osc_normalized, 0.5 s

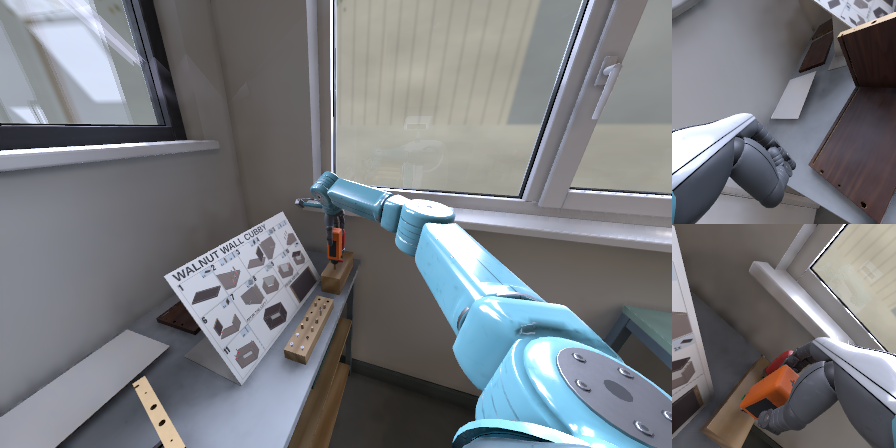R 607 -597 980, -1 1 -100, 36 -93 -1, 63, tips 15 8 124, 21 85 126, 4 86 125. L 468 228 939, 0 0 -100, -97 26 0, 0, tips 21 -44 80, 18 -46 124, 6 -43 74. Base. Head -50 23. Camera 157 -71 1326, 59 -70 -40, -77 -64 0

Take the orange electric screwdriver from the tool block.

[0.001, 0.006, -0.213, 0.000, 0.000, 0.000, -0.30, 0.000, 0.000, 0.000, 0.000, 0.000, 0.000, 0.000, 0.000, 0.000, 0.000, 0.000, 0.000, 0.000, 0.000, 0.000, 1.00, 0.000, 0.000, 0.000, 0.000, 0.000, 0.000, 0.000, 0.000, 0.000, 0.000, 0.000, 0.000, 0.000, 0.000]
